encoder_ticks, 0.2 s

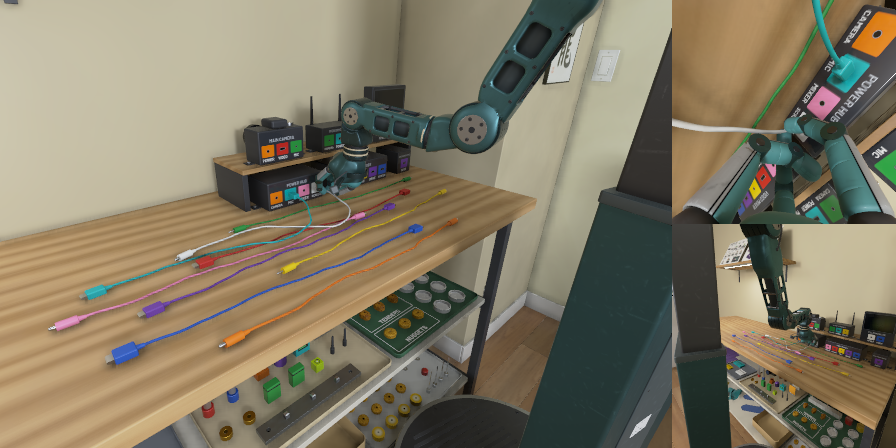R joints -28 17 80 -1 -93 13, 537 216 33, 68 18 -71, 69 19 70, 15, tips 0 29 105, 8 5 149, -8 5 149. Torso joints 769. Base. Camera -310 623 370, 81 -41 -42, -45 -89 1
1728,2245,2958,2035,988,2198,15,0,29,105,8,5,149,-8,5,149,769,0,0,2048

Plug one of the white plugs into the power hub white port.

1735,2281,2908,2034,1009,2192,18,0,29,104,-10,-6,136,10,-6,136,769,0,0,2048
